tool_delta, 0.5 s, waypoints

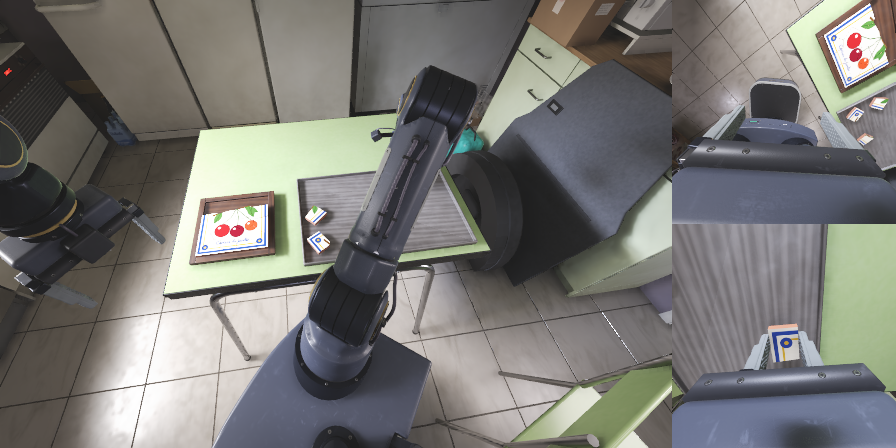R 198 619 631, 0 100 0, -14 0 99, 40. L -321 368 176, 0 100 0, 49 0 87, 110. Base. Head -60 55. Camera 686, 0 82 57, 100 0 0

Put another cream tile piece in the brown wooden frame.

R699494495500500560489 L500500500500500500500 B500500500 E500500
